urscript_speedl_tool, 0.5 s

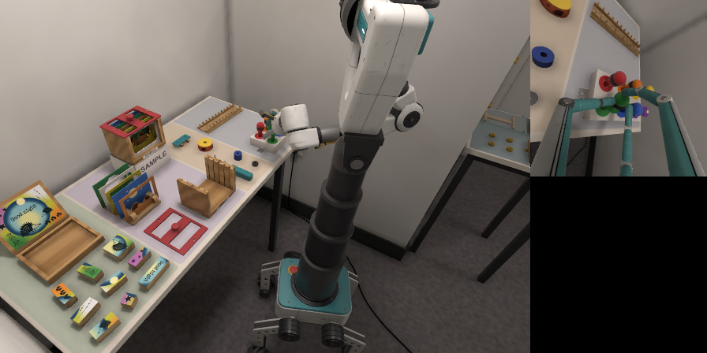R 58 701 1041, -19 65 73, 75 -39 54, 25, tips 0 -12 195, 24 -1 200, 5 20 194. Base. Camera 1595, 3 68 74, 100 -4 0

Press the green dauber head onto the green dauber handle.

speedl(in_tool([-0.015, -0.002, 0.010, 0.00, -0.03, -0.02]), a=5)
rq_move(183)
set_thumb([0.000, -0.027, 0.021])
set_index([0.038, 0.021, 0.038])
set_middle([-0.034, 0.019, 0.034])
set_base([0.000, 0.001, 0.000])
